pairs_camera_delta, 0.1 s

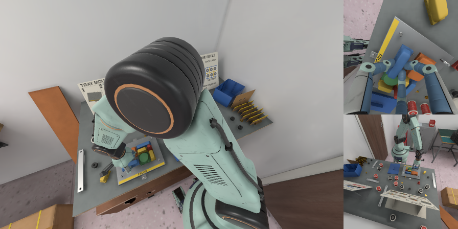R -222 252 596, 0 62 79, -41 -72 56, 18, tips 0 -22 146, 11 10 144, -11 10 143. Base. Head -25 52. Camera 1521, 0 -62 -79

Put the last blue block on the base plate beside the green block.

position x=-2 y=+3 z=+4 grip=-15 thumb thumb_x=+0 thumb_y=+10 thumb_z=-4 index index_x=-4 index_y=-6 index_z=-3 middle middle_x=+3 middle_y=-5 middle_z=-3 | base forward=+0 left=+0 turn_left=+0.0 | head pan=+0.0 tilt=-0.1
